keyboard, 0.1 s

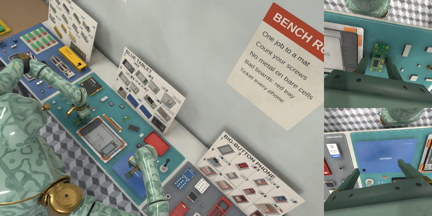R 86 1197 396, 0 100 0, -83 0 55, 110. L -239 1265 701, -1 100 0, -67 -1 74, 48. Base. Camera 1282, 13 84 53, 99 -15 0

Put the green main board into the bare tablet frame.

L> r1 x16
